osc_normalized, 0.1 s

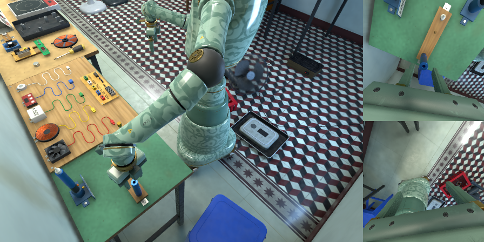R 355 -208 873, 0 0 -100, 0 -100 0, 110. L 273 692 940, 0 0 -100, -55 -84 0, 44. Base. Camera 88 982 1625, 5 -62 -78, -100 -8 0

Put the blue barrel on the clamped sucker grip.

[0.000, 0.000, 0.000, 0.000, 0.000, 0.000, -1.00, 0.002, -0.005, -0.053, 0.000, 0.000, 0.000, 0.21, 0.000, 0.000, 0.000]
